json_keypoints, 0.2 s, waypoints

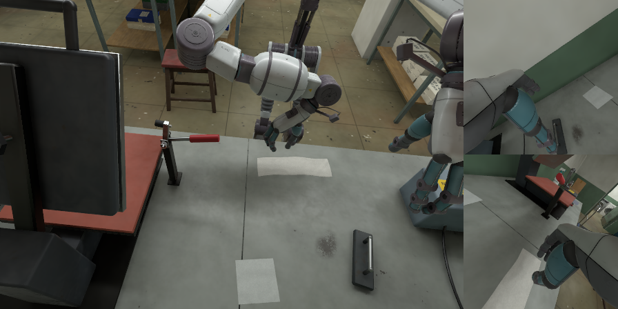R 532 -84 868, 8 2 -100, 23 -97 0, 36, tips 21 29 153, 30 86 154, 6 86 154. L 858 88 1186, 0 0 -100, -100 0 0, 119, tips 22 14 152, 30 -130 154, 6 -130 154. Camera 1168 -259 1574, -63 -1 -78, -8 99 6
{"right": {"points": [522.3, -86.0, 987.2, 525.1, -56.6, 867.5, 538.0, -111.4, 867.6], "thumb": [21.3, 29.5, 153.3], "index": [29.7, 86.3, 154.5], "middle": [5.9, 86.0, 154.5]}, "left": {"points": [858.0, 88.1, 1306.4, 788.3, 88.0, 1186.4, 927.3, 88.1, 1186.3], "thumb": [21.5, 13.6, 151.9], "index": [29.9, -129.6, 153.6], "middle": [5.8, -130.1, 154.5]}}

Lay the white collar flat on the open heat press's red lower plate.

{"right": {"points": [545.1, -103.7, 943.4, 543.8, -75.0, 823.6, 552.1, -130.4, 823.3], "thumb": [21.5, 29.5, 153.3], "index": [29.6, 85.9, 154.0], "middle": [5.9, 86.8, 154.6]}, "left": {"points": [857.8, 88.0, 1306.5, 788.2, 87.8, 1186.6, 927.2, 87.9, 1186.4]}}
